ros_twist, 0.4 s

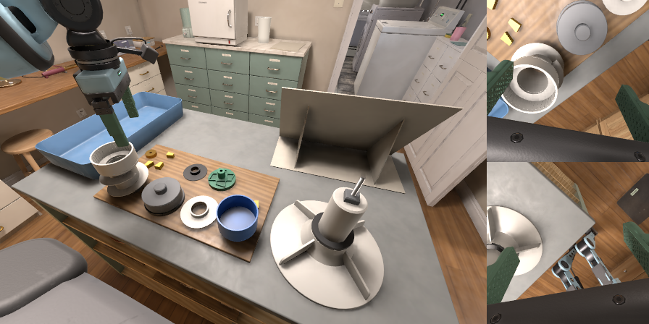R 439 -333 308, 0 0 -100, -57 -82 0, 110. L 451 406 249, -1 1 -100, -81 -58 0, 108. Base. Head 23 42. Camera 206 31 473, 69 28 -67, 38 -92 0

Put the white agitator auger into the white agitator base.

right_twist: {linear: {x: 0.000, y: 0.000, z: 0.000}, angular: {x: 0.00, y: 0.00, z: 0.00}}
right_gripper: {position: 0.110}
left_twist: {linear: {x: -0.007, y: 0.174, z: -0.089}, angular: {x: -0.01, y: 0.00, z: 0.00}}
left_gripper: {position: 0.110}
cmd_vel: {linear: {x: 0.000, y: 0.000}, angular: {z: 0.000}}
head: {pan: 0.00, tilt: 0.00}
